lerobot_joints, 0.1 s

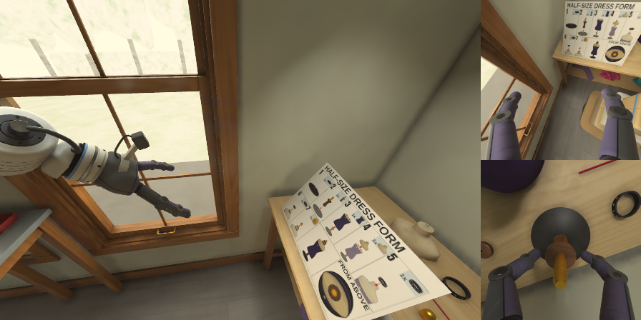R joints 23 103 -71 69 -47 27 88, 114 -734 105, 0 0 -100, 95 -32 0, 65, tips 0 -41 146, 0 40 147. L joints 91 49 -48 135 -84 6 -154, 374 148 377, 40 -55 -73, -87 -49 -11, 126, tips 0 75 146, 0 -74 147. Torso joints 519. Base. Camera 106 -2 645, 81 0 -58, 0 -100 0
{"right_j1.pos": 23.3, "right_j2.pos": 102.8, "right_j3.pos": -71.1, "right_j4.pos": 68.6, "right_j5.pos": -47.0, "right_j6.pos": 27.5, "right_j7.pos": 87.7, "right_grip.pos": 51, "right_thumb_x.pos": 0.0, "right_thumb_y.pos": -41.0, "right_thumb_z.pos": 145.7, "right_index_x.pos": 0.0, "right_index_y.pos": 40.1, "right_index_z.pos": 146.6, "left_j1.pos": 90.9, "left_j2.pos": 48.9, "left_j3.pos": -48.0, "left_j4.pos": 135.0, "left_j5.pos": -83.6, "left_j6.pos": 5.6, "left_j7.pos": -153.6, "left_grip.pos": 100, "left_thumb_x.pos": 0.0, "left_thumb_y.pos": 74.6, "left_thumb_z.pos": 146.0, "left_index_x.pos": 0.0, "left_index_y.pos": -74.1, "left_index_z.pos": 146.5, "t1.pos": 518.8, "forward.pos": 0.0, "left.pos": 0.0, "turn_left.pos": 0.0}

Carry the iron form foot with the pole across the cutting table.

{"right_j1.pos": 23.3, "right_j2.pos": 102.1, "right_j3.pos": -71.5, "right_j4.pos": 68.0, "right_j5.pos": -46.5, "right_j6.pos": 27.3, "right_j7.pos": 87.8, "right_grip.pos": 51, "right_thumb_x.pos": 0.0, "right_thumb_y.pos": -40.8, "right_thumb_z.pos": 145.7, "right_index_x.pos": 0.0, "right_index_y.pos": 40.7, "right_index_z.pos": 146.6, "left_j1.pos": 90.9, "left_j2.pos": 48.9, "left_j3.pos": -48.0, "left_j4.pos": 135.0, "left_j5.pos": -83.6, "left_j6.pos": 5.6, "left_j7.pos": -153.6, "left_grip.pos": 100, "left_thumb_x.pos": 0.0, "left_thumb_y.pos": 74.6, "left_thumb_z.pos": 146.0, "left_index_x.pos": 0.0, "left_index_y.pos": -74.1, "left_index_z.pos": 146.5, "t1.pos": 518.8, "forward.pos": 0.0, "left.pos": -0.1, "turn_left.pos": 0.0}
